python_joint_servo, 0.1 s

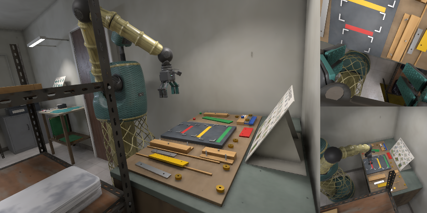R joints 152 27 26 121 -45 -52 46, 611 -176 271, 0 0 -100, 0 -100 0, 112. Torso joints 675. Camera 1173 -977 404, -62 76 -19, 79 61 -12
arm.servo_j([2.660, 0.466, 0.457, 2.109, -0.790, -0.911, 0.802])
arm.gripper.move(0.112)
torso.move(0.675)

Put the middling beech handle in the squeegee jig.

arm.servo_j([2.659, 0.462, 0.459, 2.108, -0.788, -0.911, 0.804])
